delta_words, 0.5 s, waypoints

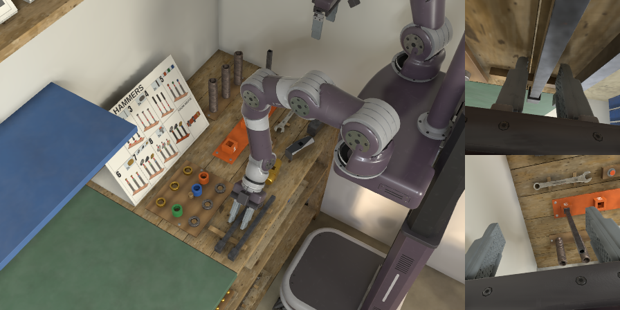R 295 1060 1354, 0 100 0, -53 0 -85, 94. L 29 1428 862, -31 82 -48, 84 1 -54, 34. Base. Camera 1452, 1 79 62, 100 -1 0

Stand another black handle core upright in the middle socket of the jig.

R right 1 L up 4 tipaway 0 close 34 B500500500
